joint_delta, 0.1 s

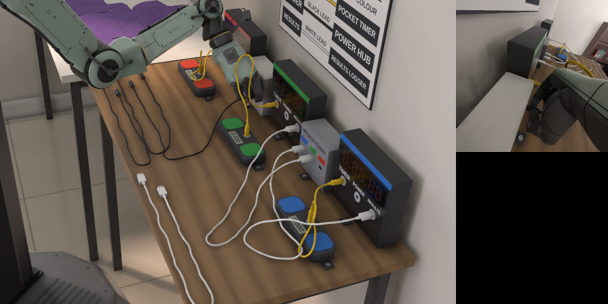R joints -68 27 77 -42 -99 111, 446 501 829, 25 25 -94, 71 -71 0, 0, tips 18 45 128, 24 68 132, 8 54 76, -14 52 68. Torso joints 620. Base. Camera 1005 -902 1702, -34 75 -57, 90 43 4

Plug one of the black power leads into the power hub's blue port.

R498484537498498481501t505496500i500504496m500499510r501497508 B500500500
